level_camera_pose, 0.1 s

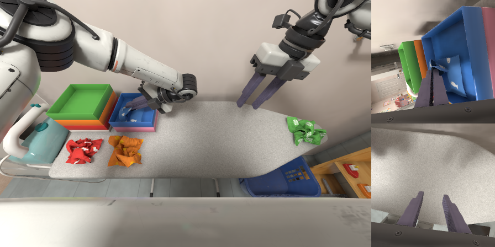R 206 295 287, -17 99 0, 99 17 0, 45. L -222 367 343, -88 47 12, 46 88 -6, 3. Base. Head 0 55. Camera 1345, 0 82 57, 100 0 0
R551574322483599500599517500045 L444592336412547512546588494003 B500500500 E500500

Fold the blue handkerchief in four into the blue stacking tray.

L446593335414549512549587493000
